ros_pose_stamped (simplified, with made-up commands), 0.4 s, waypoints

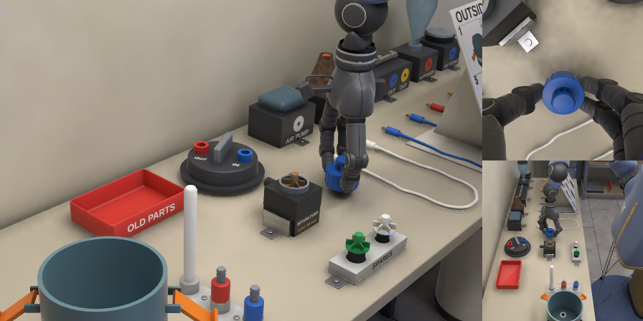R 551 -13 45, 0 -1 -100, 76 -64 1, 43, tips 0 -34 176, 15 31 178, -15 32 178. Camera -43 921 616, 58 -67 -46, -74 -67 4
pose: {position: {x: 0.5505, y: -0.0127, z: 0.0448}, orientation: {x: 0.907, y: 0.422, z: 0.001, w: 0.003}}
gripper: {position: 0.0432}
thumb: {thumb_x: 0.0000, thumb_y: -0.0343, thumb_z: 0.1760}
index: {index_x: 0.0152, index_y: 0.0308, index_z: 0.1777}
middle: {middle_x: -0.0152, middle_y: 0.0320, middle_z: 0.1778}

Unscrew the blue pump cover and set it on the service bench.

pose: {position: {x: 0.5503, y: -0.0125, z: 0.0287}, orientation: {x: 0.907, y: 0.422, z: 0.003, w: 0.003}}
gripper: {position: 0.0282}
thumb: {thumb_x: 0.0000, thumb_y: -0.0045, thumb_z: 0.1654}
index: {index_x: 0.0152, index_y: 0.0093, index_z: 0.1708}
middle: {middle_x: -0.0152, middle_y: 0.0081, middle_z: 0.1703}
